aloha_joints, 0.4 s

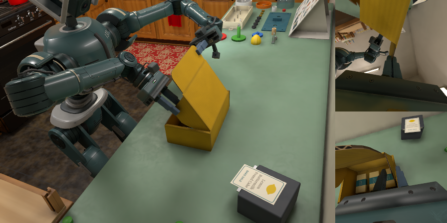R joints 120 41 -111 129 -124 74 96, 484 -125 152, 76 2 -65, 2 -100 -1, 26. L joints 100 56 -103 100 9 45 51, 478 81 240, 4 -100 0, 85 3 53, 2. Torso joints 324. Base. Camera 817 -742 675, -41 68 -61, 90 43 -12
[1.741, 0.985, -1.791, 1.744, 0.166, 0.787, 0.888, 0.02, 2.088, 0.709, -1.937, 2.259, -2.172, 1.290, 1.678, 0.23, 0.324, 0.000, 0.000, 0.000]

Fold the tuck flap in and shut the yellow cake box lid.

[1.729, 0.989, -1.783, 1.749, 0.164, 0.785, 0.861, 0.00, 2.156, 0.752, -1.875, 2.330, -2.051, 1.344, 1.658, 0.23, 0.324, 0.000, 0.000, 0.000]
